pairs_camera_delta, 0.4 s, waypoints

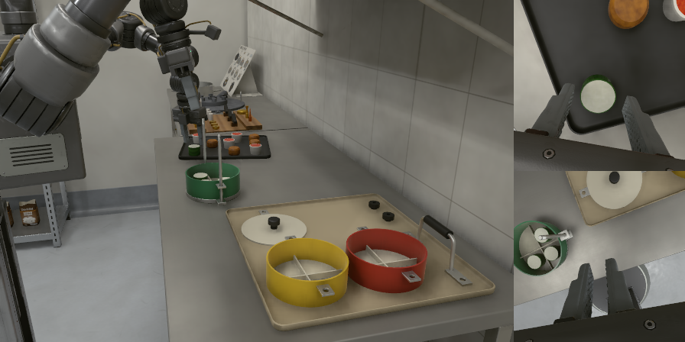R -137 -149 962, 24 90 36, 11 34 -93, 16. L -220 -108 1537, 8 87 49, 89 15 -42, 54. Base. Camera 484, 0 -94 -35

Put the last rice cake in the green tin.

R: position x=+0 y=+0 z=+0 rotation rx=+0.1 ry=-0.1 rz=-0.1 | L: position x=-1 y=+22 z=+8 | base forward=+0 left=+0 turn_left=+0.0
